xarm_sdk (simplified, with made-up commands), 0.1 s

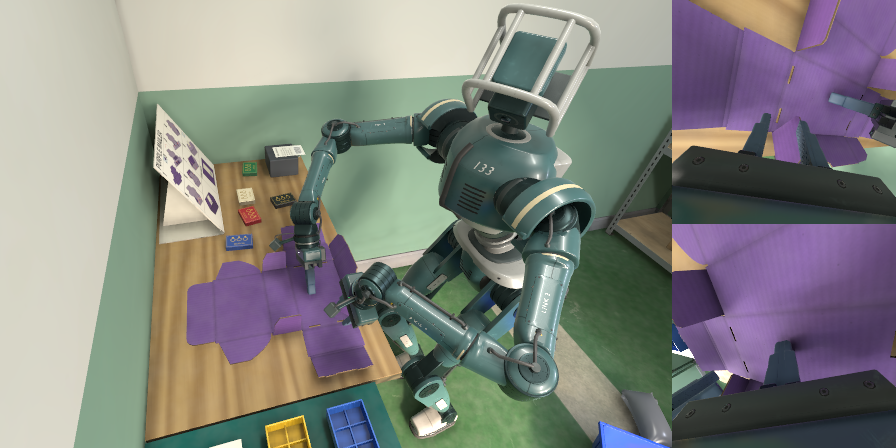R 495 -7 15, 3 49 -87, 0 -87 -49, 0. L 448 125 63, 13 -40 -91, 3 -92 40, 37. Base. Camera 697 683 832, -27 -73 -63, -95 30 6
right.set_servo_cartesian([495.5, -7.1, 15.2, -150.8, -1.5, -0.7])
right.set_gripper_position(0)
left.set_servo_cartesian([448.0, 125.1, 62.8, 156.1, -6.3, 4.4])
left.set_gripper_position(285)
base.move(0.0, 0.0, 0.0)

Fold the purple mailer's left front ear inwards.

right.set_servo_cartesian([490.8, -7.1, -2.8, -151.8, -0.4, -0.2])
left.set_servo_cartesian([463.2, 134.3, 72.0, 158.5, 0.3, 10.3])
left.set_gripper_position(594)
